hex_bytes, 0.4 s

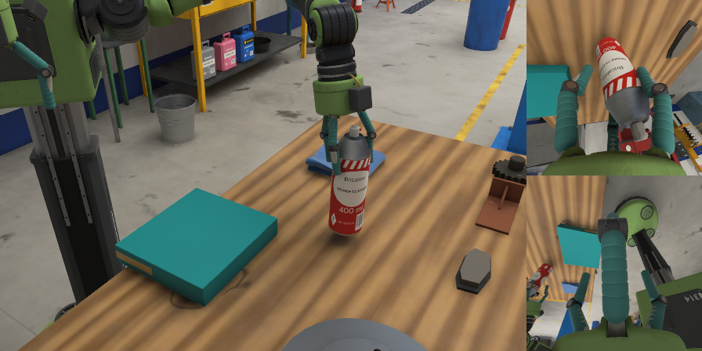R -345 244 575, 0 100 0, -98 0 -20, 102. L 137 408 722, 13 97 -20, 99 -12 5, 71. Camera 566, -1 52 86, 100 2 0

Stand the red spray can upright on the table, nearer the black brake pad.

7FF7FF8008008007FF00146C9859648197E6871672
